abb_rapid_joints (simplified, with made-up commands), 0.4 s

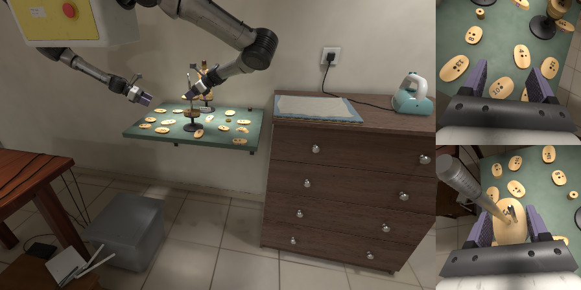R joints 22 60 -62 109 108 -40 101, 350 -200 1007, 0 81 -59, 100 0 0, 56. L joints 51 42 -109 102 -32 -8 -97, 388 73 945, 29 -78 -56, -94 -35 0, 67. Torso joints 573. Base. Camera -641 -605 1340, 83 23 -51, 25 -97 -3
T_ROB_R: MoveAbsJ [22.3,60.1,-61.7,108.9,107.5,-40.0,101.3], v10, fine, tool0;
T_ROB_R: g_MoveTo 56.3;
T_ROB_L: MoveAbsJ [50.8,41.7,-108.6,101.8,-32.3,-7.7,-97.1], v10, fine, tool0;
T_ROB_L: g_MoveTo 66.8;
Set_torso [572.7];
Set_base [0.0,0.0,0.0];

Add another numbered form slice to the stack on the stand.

T_ROB_R: MoveAbsJ [19.0,54.8,-61.5,99.5,109.3,-40.1,92.7], v150, fine, tool0;
T_ROB_R: g_MoveTo 50.9;
T_ROB_L: MoveAbsJ [50.7,41.7,-108.5,101.6,-32.4,-7.6,-97.1], v10, fine, tool0;
